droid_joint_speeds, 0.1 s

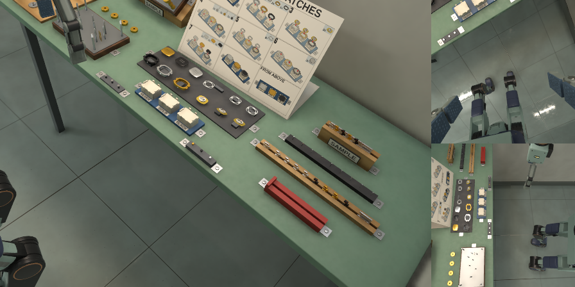R joints -28 5 -54 103 4 74 -27, 399 -152 1160, 0 0 -100, 0 -100 0, 138. Torso joints 371. Base. Camera 260 -764 1616, 42 47 -78, 82 -56 11

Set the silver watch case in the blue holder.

[-0.02, -0.03, 0.00, 0.01, -0.02, 0.00, 0.03, 0.00, 0.000, 0.017, -0.075, 0.07]
